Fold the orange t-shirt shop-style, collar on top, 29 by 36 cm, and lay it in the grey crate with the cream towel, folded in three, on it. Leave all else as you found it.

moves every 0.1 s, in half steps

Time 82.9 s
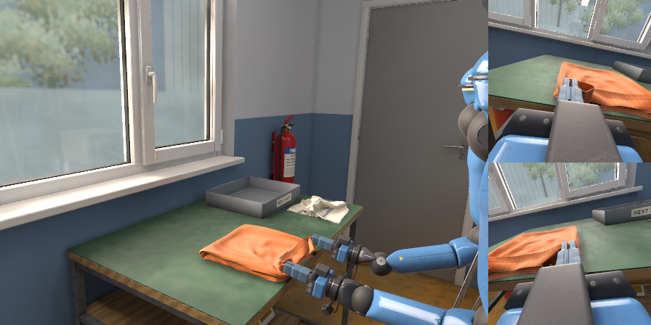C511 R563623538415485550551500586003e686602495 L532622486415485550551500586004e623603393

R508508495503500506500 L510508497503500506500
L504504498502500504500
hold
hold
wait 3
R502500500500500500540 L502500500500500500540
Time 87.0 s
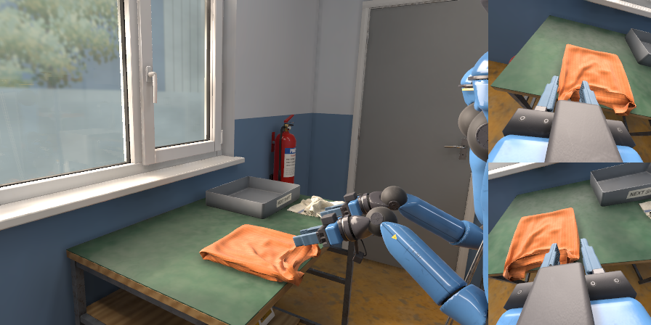C511 R570598534421541546551500586043e690601495 L539598481421541546550500586044e624602390

R490502497497500494500 L493500493497498494500
R483502496495500490500 L491502489497496492500
R477504494493500489500 L489502487497496492500
R471504491493500487500 L484502483497494490500
R467506489490500483500 L482502480495492488500
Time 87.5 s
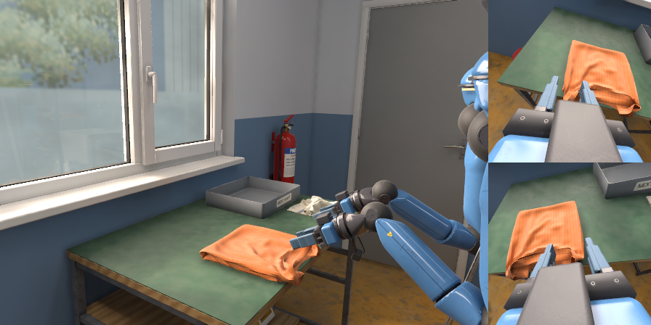C511 R564599532426551544551500586060e680603496 L536598477423549541546498589044e623603393

R467506491488500481500 L484502477495490486500
R467506493490500483500 L484504477495492486500
R467508493490500483500 L484502477497492486500
R467508491490500483500 L486502477497492486500
R467508493490500483500 L486502477495492488500
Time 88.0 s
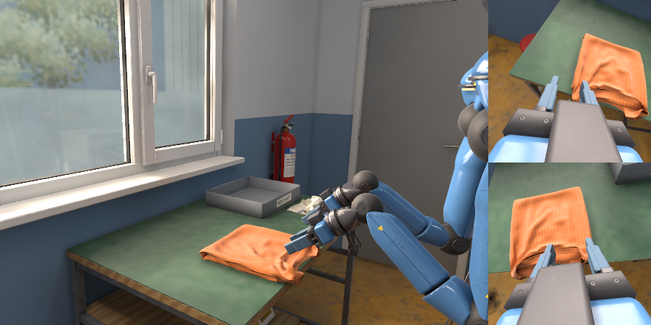C511 R554601530436567538551500586060e662603499 L531599471427560533539497592044e620603399

R467508493490500483500 L486504477495492488500
R465508495488500483500 L486504479495492486500
R465508495488500483500 L486502477495492486500
R465510495490500483500 L486502477495492486500
R463512496490500483500 L488502477495492486500
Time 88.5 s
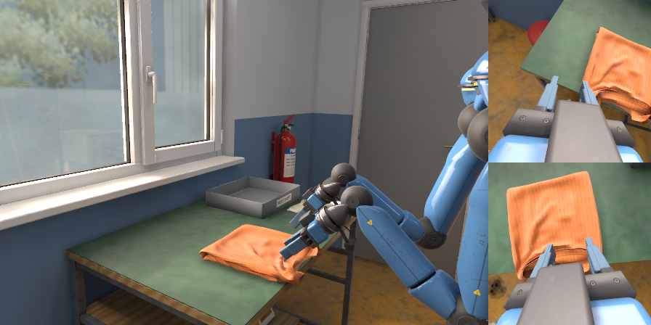C511 R545604529448580531551500586060e644600501 L528600465433570525532497595044e616604404

R462514498490500483500 L488502477495490486500
R460516500490500483500 L488502477495490486500
R458518498490500483500 L488502477495492488500
R460520498488500483500 L488502475495492488500
R464522497488500483500 L488502475495492486500
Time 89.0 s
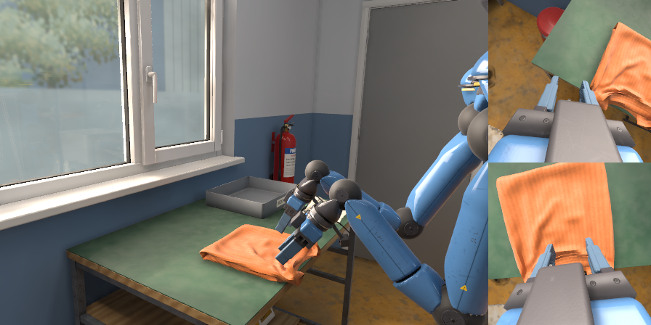C511 R533609528463590522551500586060e627593504 L524601458440579516524498597044e610603409

R466524499490500483500 L488502477495492486500
R470528499490500483500 L488502477495492486500
R476532498490500483500 L488502475497492486500
R482542496490500483500 L488500475497492488500
R487550495490500483500 L490500477497490490500
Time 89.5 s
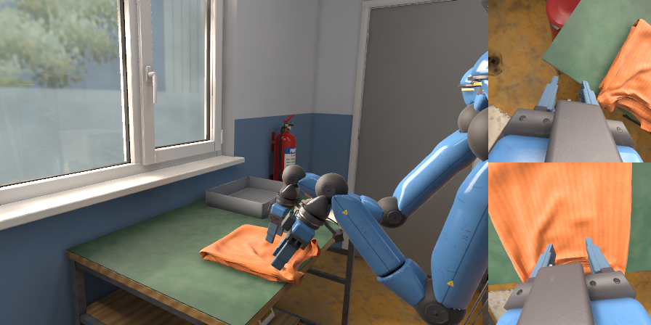C511 R526620528479597513551499586060e615586507 L520601452449586509516499599044e602602413

R494550497490500485500 L490502477499488494500
R501542494491500487500 L488500477502486498500
R521524484 L488500477502484500500
R540508474498500498500 L488500477504484500500
R551502469 L490500475504484500500
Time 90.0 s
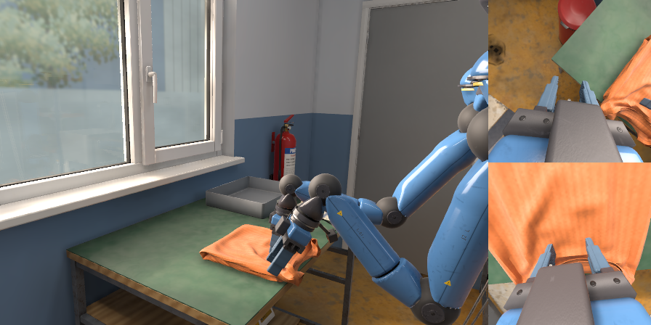C511 R531627524487599508551500586060e615586507 L517602445451587504502496600044e600602413

R553500467 L492502475504484500500
R553500469500500502500 L490502475502484500500
R549502469 L490502475502484500500
R549502471 L492502475504486500500
R549502471502500500500 L492504475504486500500
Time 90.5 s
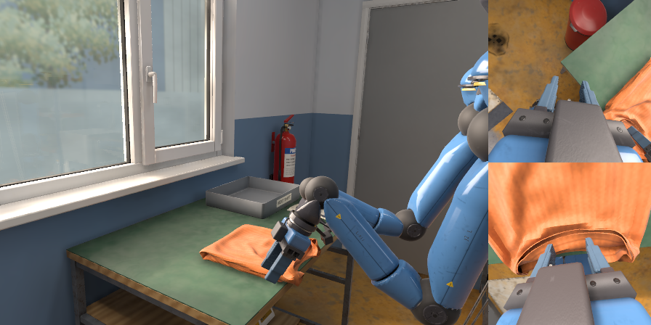C511 R546627515485599508551500586060e628594503 L514603438451587500487493599044e599602412

R551502469502500502500 L492504475504484502500
R553502469 L491502473504484502500
R553502469502500502500 L493502473502484500500
R551502471502500504500 L494502475502484500500
R542500476502498504500 L494504475504484500500
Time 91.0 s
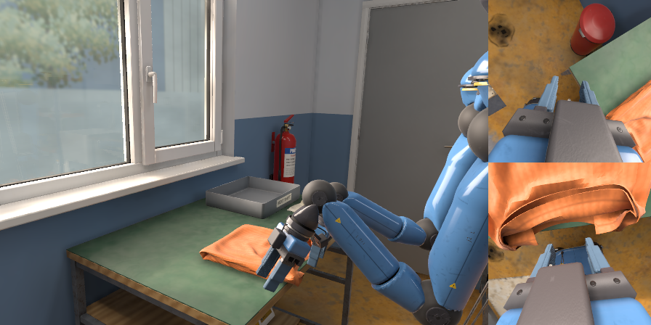C511 R560628507482598511551500586060e643600499 L512604431451587495472490596044e599602411

R528494481503494506500 L493504473504486500500
R517480486505490510500 L493504473504486500500
R511464489505490512500 L493504473502486500500
R505454489505490512500 L496504476502486500500
R501452492505490510500 L496504480502488500500
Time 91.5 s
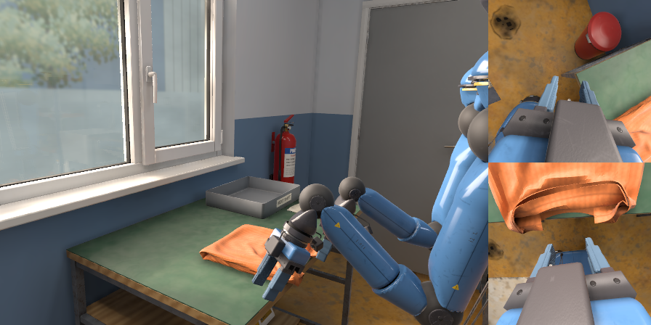C511 R563619503472595513543500590060e650602498 L510605424452587491460487591044e599602410

R500460496505492506500 L497502486502492500500
R498470496502496504500 L497500490502494500500
R496484498 L499500494
R498496500500498500500
hold
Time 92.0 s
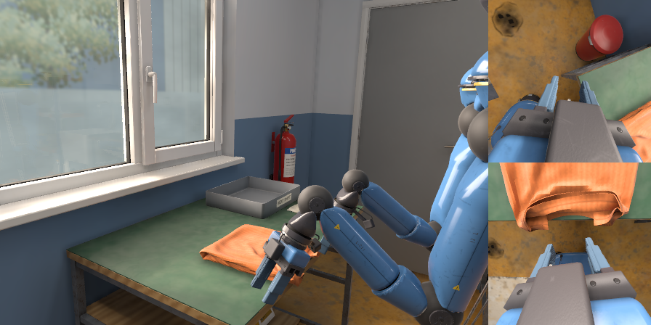C511 R563614502469594513540500592060e649601497 L510605422453588490456486589044e599602409

R502500500
hold
hold
R494500503500502500484
R489500507
R481500512500502498500
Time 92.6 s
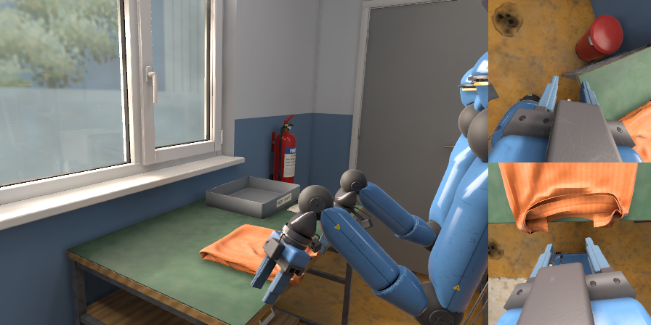C511 R561614504470594514541500591060e648601497 L510605422453588490456486589044e599602409

R475500516498504496500
R470502521498506496500
R466504521497506494500
R466504521497506494500
R468504521498506496500
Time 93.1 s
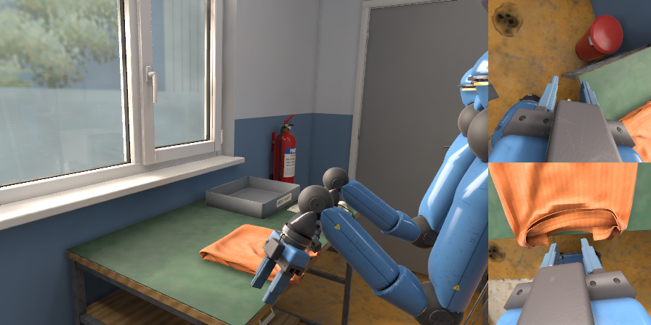C511 R553615509475596513545500589044e638598499 L510605422453588490456486589044e599602409

R468506519498506496500
R468506519498506496500
R470508519498506496500
R470508519497504494500
R468510519497504494500
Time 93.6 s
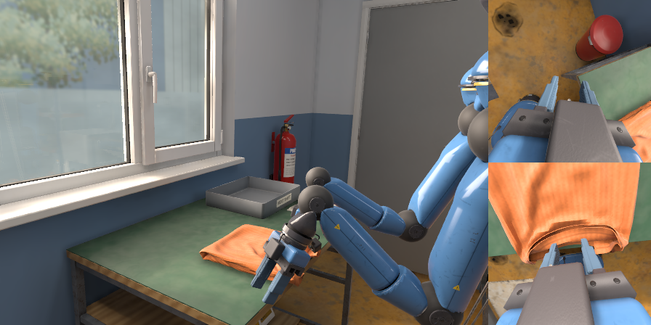C511 R544618515481597511550500587044e629594501 L510605422453588490456486589044e599602409

R468512519497504494500
R468518519497502494500
R468522517496500496500
R475526514496500496500
R483530510498500496500
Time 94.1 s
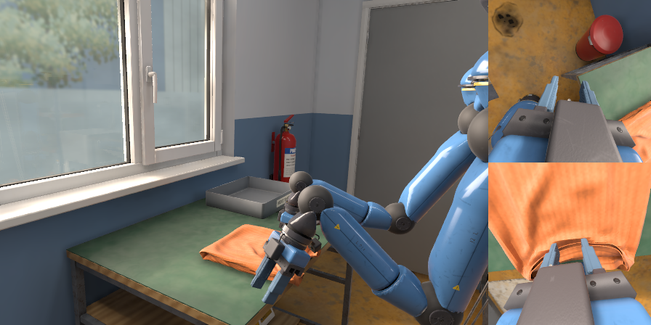C511 R536624519486599508551500586044e620590504 L510605422453588490456486589044e599602409

R490538505
R498542502
R508530495500500500500
R517512490
R529502483
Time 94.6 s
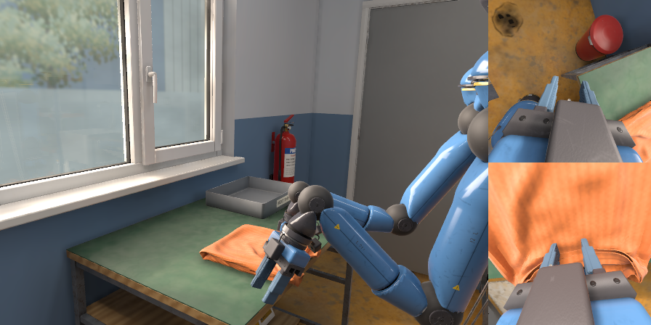C511 R537631518486599508551500586044e622591504 L510605422453588490456486589044e599602409

R536500476
R538498476
R538498478
R536498478
R536498478
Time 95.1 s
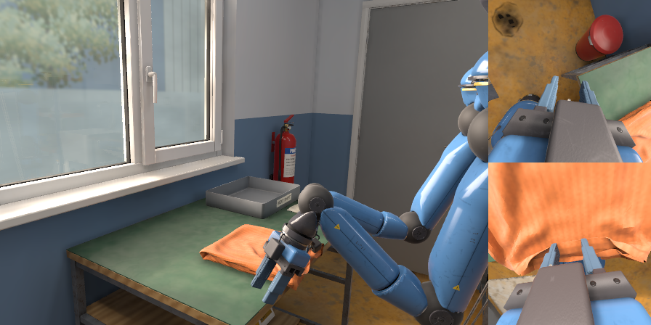C511 R548631512486599508551500586044e631596501 L510605422453588490456486589044e599602409

R538498478
R540500478500500502500
R540500478
R540500476502500502500
R534498479502500502500
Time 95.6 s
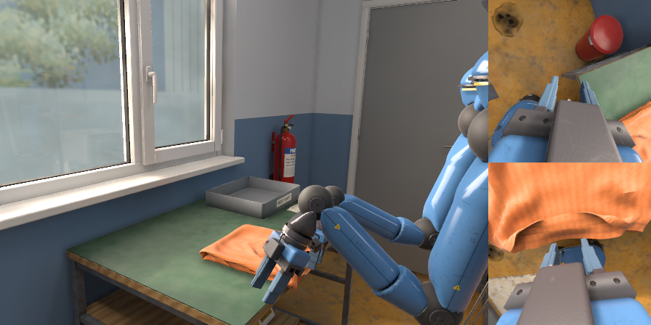C511 R558631506484598509551500586044e642600499 L510605422453588490456486589044e599602409

R529498483502498502500
R521496486502494504500
R513490491503492508500
R509480491505492510500
R507472489505490510500
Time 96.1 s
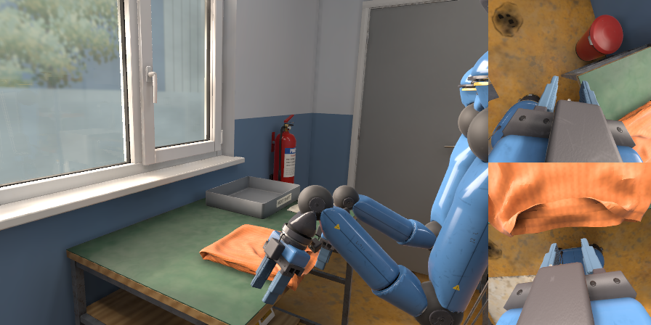C511 R563628502477597512546500589044e649602498 L510605422453588490456486589044e599602409

R503466490503490508500
R501460490503490508500
R499458490505490508500
R499462492505492508500
R498470496503496506500
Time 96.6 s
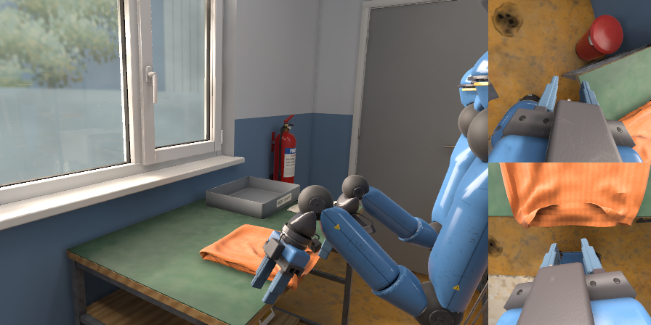C511 R563617500469594513538500593044e650602497 L510605422453588490456486589044e599602409

R498480498500496502500
hold
R500498500
hold
hold
R500496500 L500496500
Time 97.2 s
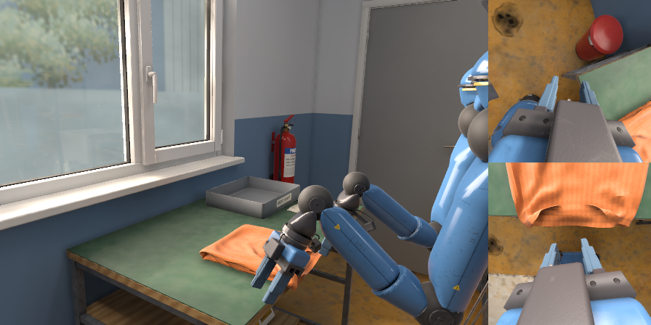C511 R563615500469594512537500593044e649602497 L510605422453588490456486589044e599602409

R500486500e502488500 L500486500e500486500
R500472500e504472500 L500472500e502472500
R500460500e502462500 L500460500e500460500
R502452500e498458500 L502452500e496458502
R500448500e496458498 L500448500e494458503
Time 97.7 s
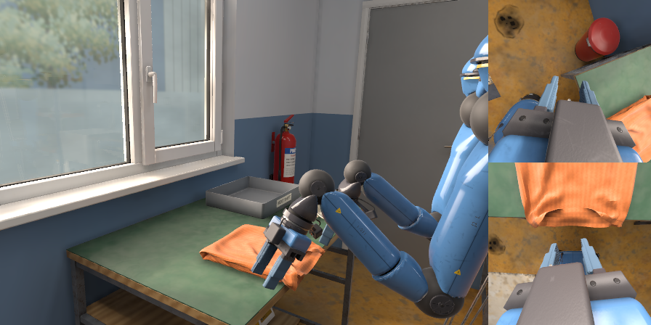C511 R563605500469594512537500593044e649594497 L510595422453588490456486589044e598594410

R500454500e500460500 L500454500e496458500
R500460500e502460500 L500460500e500460500
R500460500e502460500 L500460500e500460500
R500460500e502460500 L500460500e500460500
R502460500e502460500 L500460500e500460500
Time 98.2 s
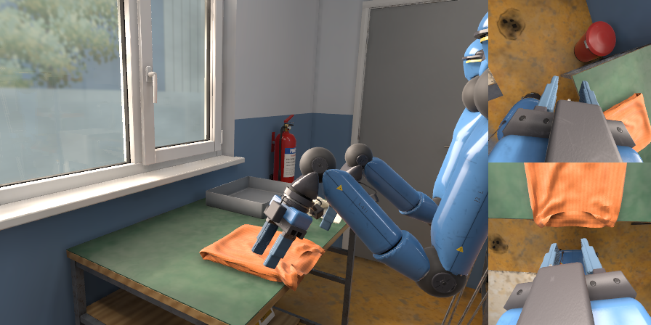C511 R563594500469594512537500593044e648582497 L510583422453588490456486589044e598583410

R502460500e502460500 L502460500e502460500
R500460500e502460500 L502460500e502460500
R500462500e502460500 L500462500e502460500
R500468500e506462499 L500468500e506460499
R500480500e508470499 L500480500e508470497
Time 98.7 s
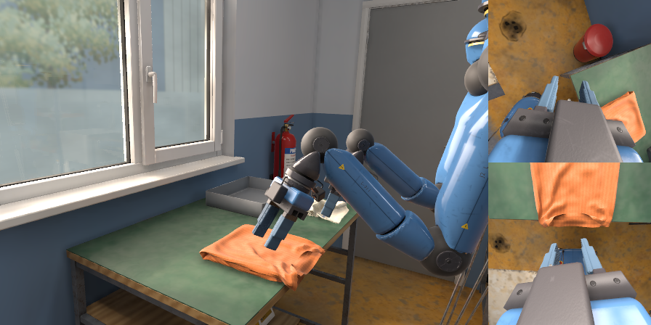C511 R563584500469594512537500593044e649571497 L510574422453588490456486589044e598572410

hold
hold
hold
hold
hold
hold
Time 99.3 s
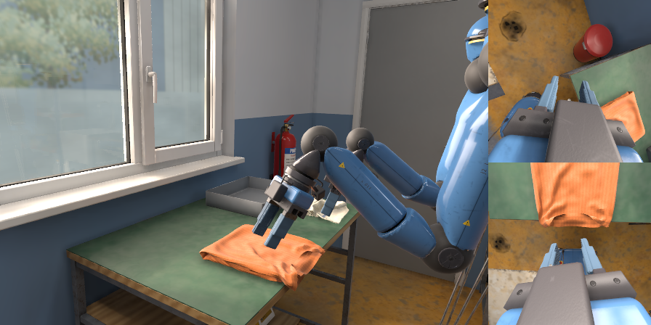C511 R563584500469594512537500593044e649570497 L510573422453588490456486589044e599570409

B502498499
B506495498
B510491497
R498502504500500500500 B514488496
B517486495
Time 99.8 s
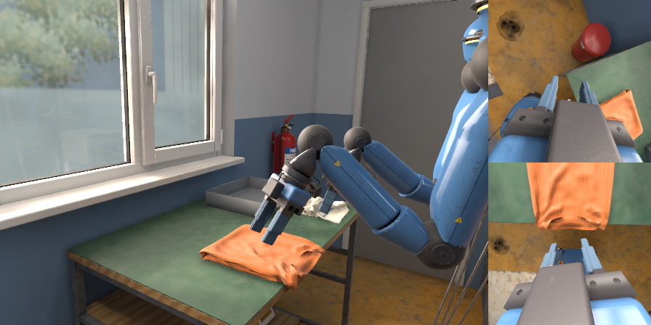C511 R562583505469594513537500593044e648570502 L508573428453588491457486589044e597570415

B520484495
B523481494
B526478493
B528476492
B531474491
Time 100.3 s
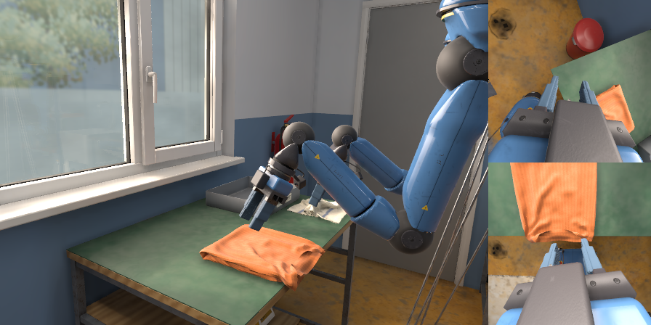C511 R557583524469594514540500592044e644570518 L502573448452588492459486590044e590570433

B533472490
B535470490
B536469489
B537468489
B538467489
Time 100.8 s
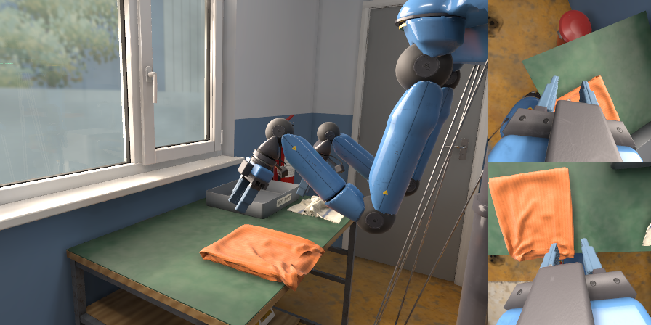C511 R552584552470594515543500590044e639570543 L494573479452588494463486592044e581570460

B539467489
B540467489
B539467489
B539467488
B538467489
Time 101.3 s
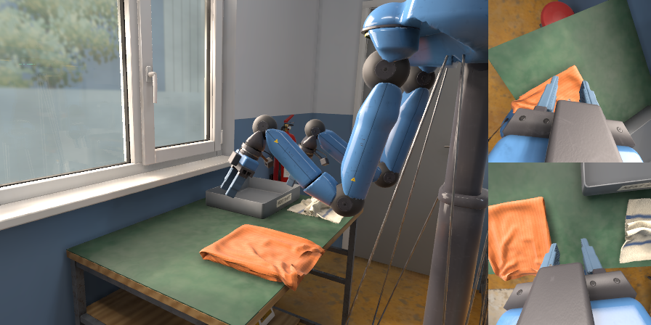C511 R548584584470594516547500588044e634570571 L486573513452588496467486593044e573570490

B537468490
B535470490
B534472490
B532473490
B530474491
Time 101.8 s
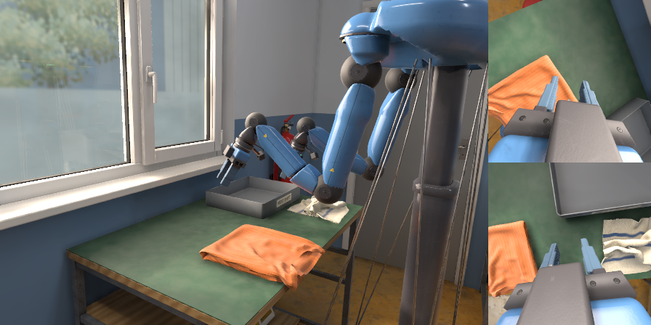C511 R545584612471594517551500586044e630570596 L481573544452588498471486595044e566570518

B527477492
B525479493
B521482494
B518484495
B515487496
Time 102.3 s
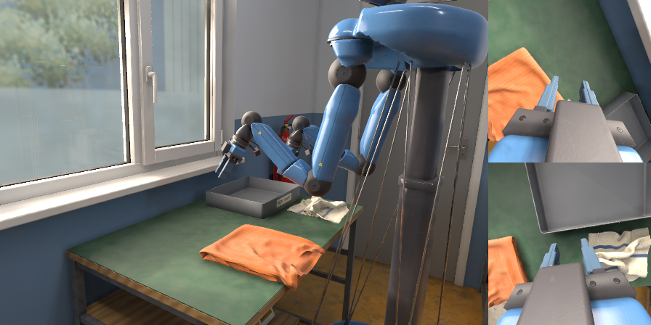C511 R544584632471594518553500585044e629570613 L478573565452588499473486595044e563570536

B512490497
B508494497
B505496498
hold
hold
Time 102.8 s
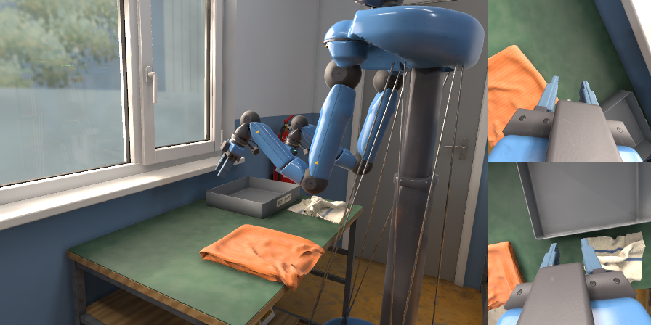C511 R543584637472594518554500584044e628570618 L477573571452588499474486596044e562570542

hold
hold
hold
hold
R493500495500496502510 L499500494500498500514
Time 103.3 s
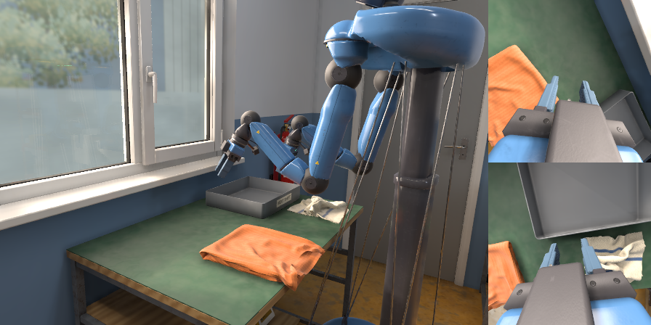C511 R544584637472594518554500584044e628570618 L477573571452588500474486596044e562570542

R485502487502490502500 L498502484500494500500
R476504480502484504500 L499506474500492500500
R465506475503478506500 L499508468500490498500
R459508470505474508500 L496510462502486498500
R457510466505470508500 L496514458502484500500
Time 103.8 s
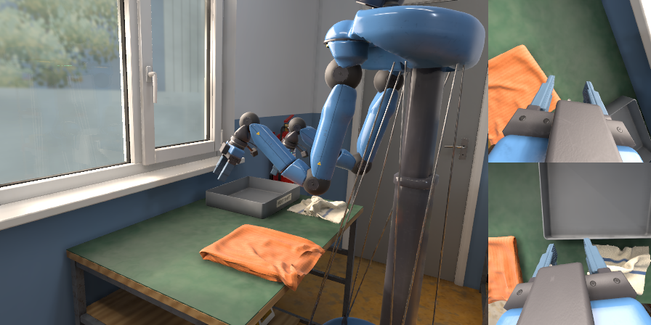C511 R536585631465592515539499592054e626569617 L476575564453588496466486593058e563570540

R456512462505468508500 L498518456500484500500
R456514460505468510500 L498518456500484498500
R458514458505470510500 L498518458500484498500
R458514458505470510500 L498520458500484500500
R460516456505468510500 L498522460500484500500
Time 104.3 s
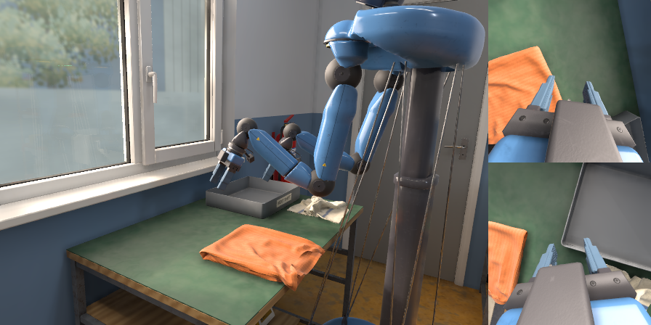C511 R523589620454589508510496599054e624569616 L476581552455589489452486586058e566571537

R464518455505468508500 L496524462502482498500
R466516455505468508500 L498524462502482498500
R466516455503468510500 L499524464500484500500
R467518451501468508500 L499526466500484500500
R471520449499468506500 L501526466500484498500
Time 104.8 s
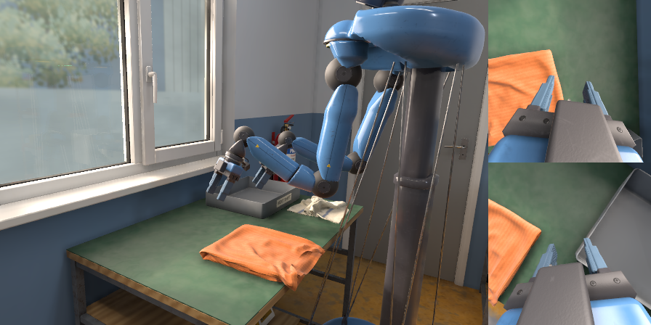C511 R513594607447585496479492598054e621568614 L475588542458589483438485577058e569571536

R473522448496468504500 L499526466500484498500
R473522448494468503500 L499528468500484498500
R475524446492468503500 L499530470498484498500
R477526446492468503500 L501532470496486496500
R479526446494468503500 L503534472495486494500
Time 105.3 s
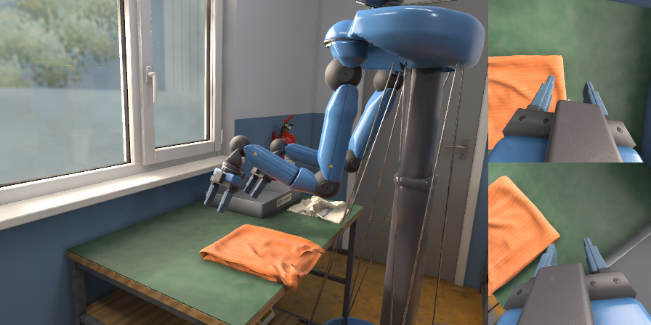C511 R506601593449583475451496587054e615566613 L475596533464590476427488567058e570571535

R480526444494468503500 L501536474495486494500
R482530443492466503500 L499538474495488494500
R484530443492466503500 L501540474495488494500
R486530443494468503500 L502542476495486494500
R487532445494470503500 L502542478495486494500
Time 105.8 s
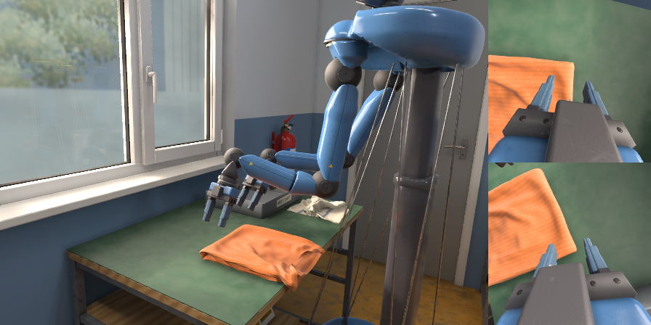C511 R501610577458579456426499567054e605561611 L475607526472591468418495558058e569571535

R491530449494472503500 L502540480495488494500
R494524456494476503500 L502534484498490496500
R495518468496482502500 L503526488498494498500
R498512478498488500500 L503516494498496498500
L502508498
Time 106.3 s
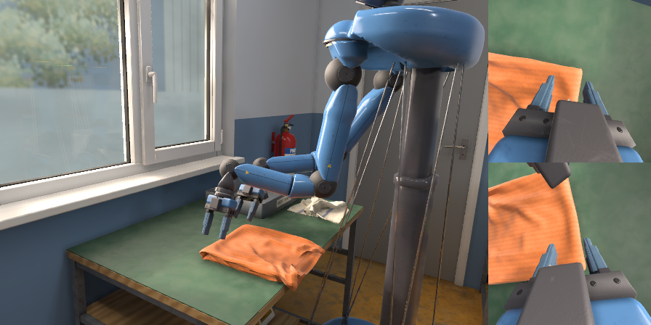C511 R499616566467577445414500551054e596555609 L475616522479591464414500551058e567571535

R502500498500498500500
hold
hold
R498504500 L498502502
R496508502 L496508502
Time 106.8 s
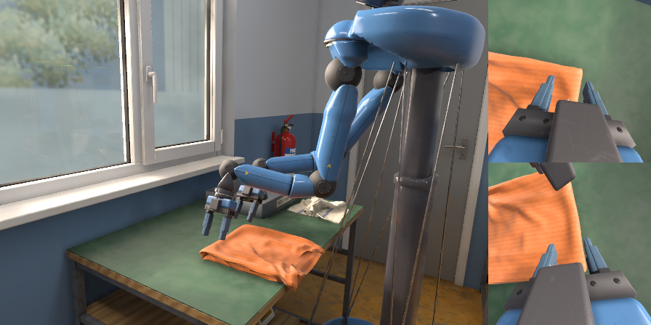C511 R499617566468577445414500550054e595555609 L475617522479591463414500551058e567571535

R496514504 L494514505
R495520507 L493520507
R495524507 L493526507
R497526506 L495528507
R498528504 L498530504
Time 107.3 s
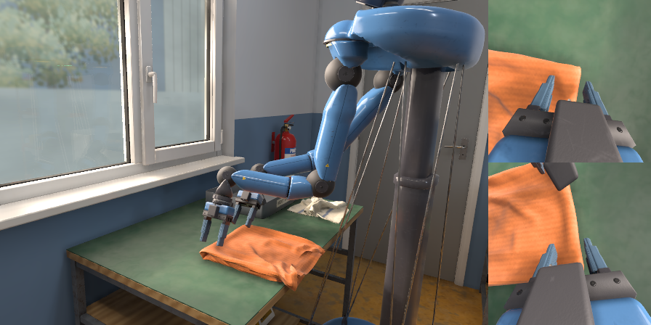C511 R497623567468577444414500550054e592553609 L473623523479591463414500551058e565571535

R500528502 L500530500
R500526500 L500526500
R500522500 L500522500
R500516500 L500518500
R500512500 L502512500
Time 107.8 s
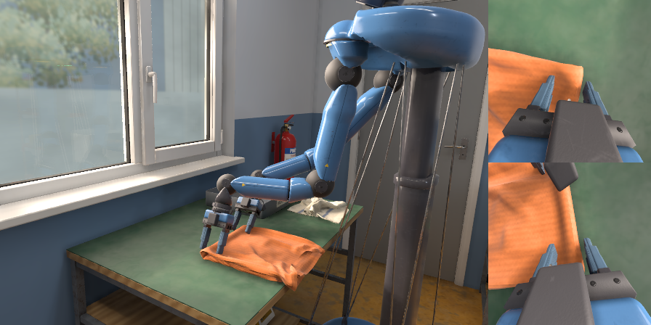C511 R497629567468577444414500550054e588549608 L473630523479591463414500551058e565571535

hold
R502502500
hold
hold
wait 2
R506502497500500500460 L504500498502498500460
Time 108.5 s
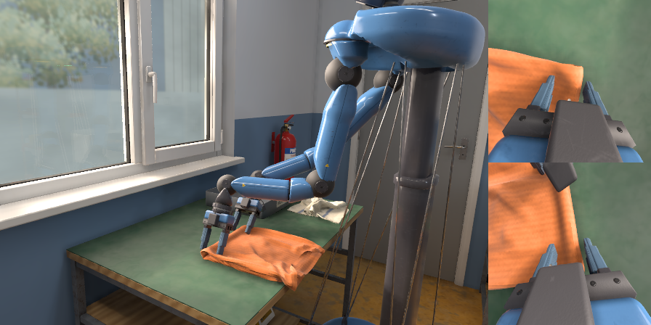C511 R497630567468577444414500550054e587549608 L473630523479591463414500551058e565571535

R511502493500500500460 L511500493502498500460
R517502488500500500460 L519500488500500500460
R523502486 L523500486500500500460
R521502488500500502460 L519500488500500500490
R513502491500500500490 L513502493500500500490
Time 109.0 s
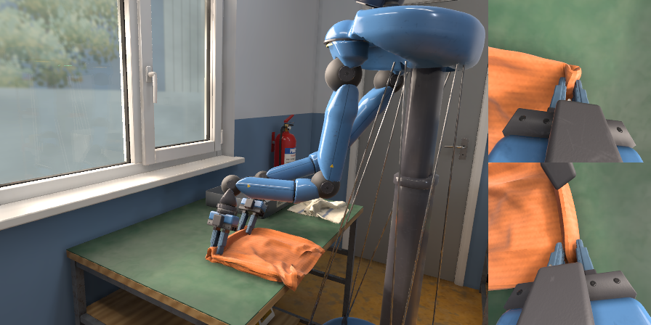C511 R502630565467576444414500551019e594554608 L478630521479591464413500550013e570571534

R506504495502500500490 L506502495500500500493
R502504498502500500495 L500504498498500500490
R502502500500500500493 L498502500498500500490
R502502500500500500494 L500500500500500500490
L500500500500500500491
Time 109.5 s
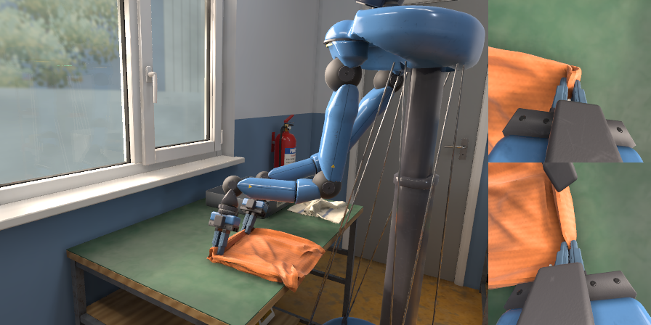C511 R502630564467577445414500551006e595555608 L479630520479591464413500550010e571571534

L500500500500500500495
R500502500 L500500500500500500491
L500500500500500500494
L500500500500500500495
L498500500500500500495
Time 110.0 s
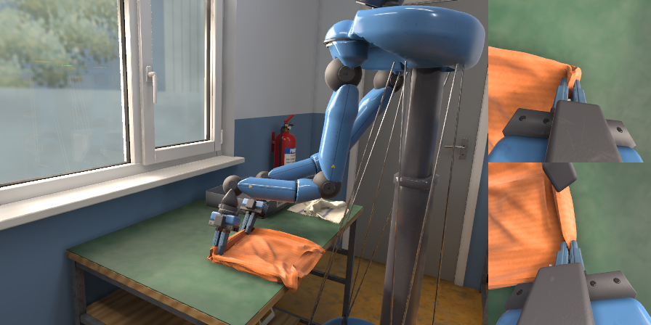C511 R502630564467577445414500551006e595555608 L479630520479591463413500550010e571571534

L498502498500500500495
L500502500500500500495
L500500500500500500495
L500500500500500500495
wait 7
R500492500 L498490500502500502500
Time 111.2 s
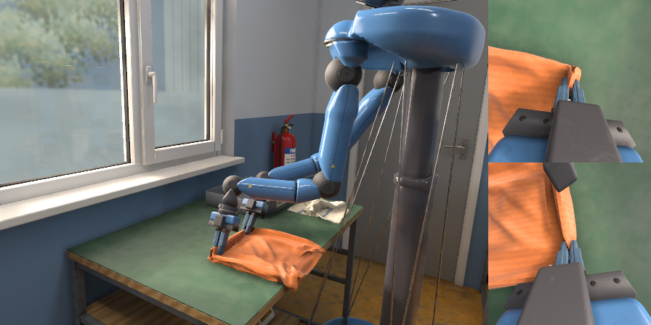C511 R502630564467577445414500551006e595555608 L479630520479591463413500550009e570571534

R500480502 L498478500502500504500
R498464502500498502500 L498464502505500508500
R498450502502498502500 L496450504505498510500
R498438504502498504500 L495438507505498510500
R497430506502496504500 L493430509505498512500
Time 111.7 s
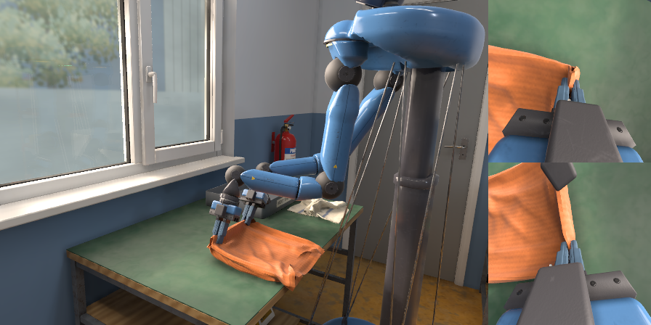C511 R502619565467577445413498550006e599558608 L478619521474591467413493549009e573572534

R493428509502498504500 L489428511507500513500
R489428511503502506500 L487428513507502513500
R489430515503502506500 L485430515507502511500
R488428517503502506500 L482430520507502513500
R486430519503502506500 L480430522507502513500
